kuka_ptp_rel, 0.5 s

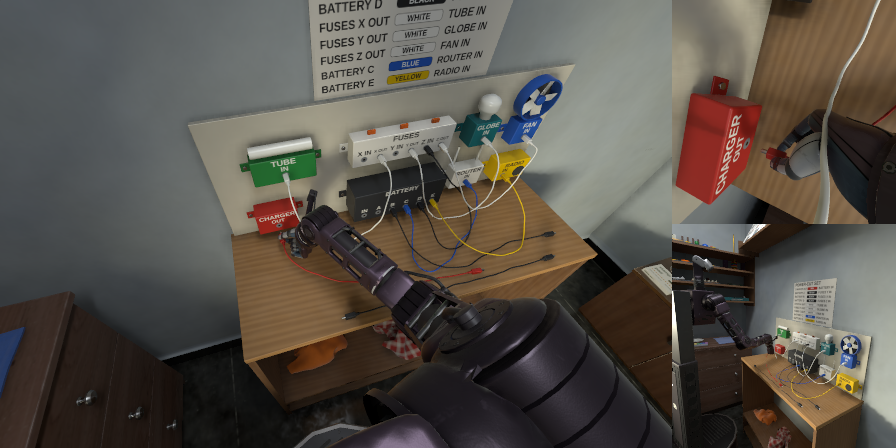R joints 18 24 -13 80 30 -62 141, 570 -227 864, 75 51 -42, -16 -47 -87, 2, tips 13 30 104, 13 51 105, 6 38 53, -8 36 48, -18 35 43. Torso joints 782. Base. Head -37 50. Camera 112 -49 1499, 51 -38 -77, -60 -80 0

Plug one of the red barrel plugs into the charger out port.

PTP_REL {A1 -0.24, A2 -0.02, A3 0.03, A4 0.18, A5 -0.08, A6 0.07, A7 0.07}
GRIP(0.0)
SET_middle({middle_x 0.0, middle_y -1.0, middle_z 1.0})
SET_ring({ring_x 0.1, ring_y -0.7, ring_z 0.9})
SET_little({little_x -0.2, little_y -0.2, little_z 1.4})
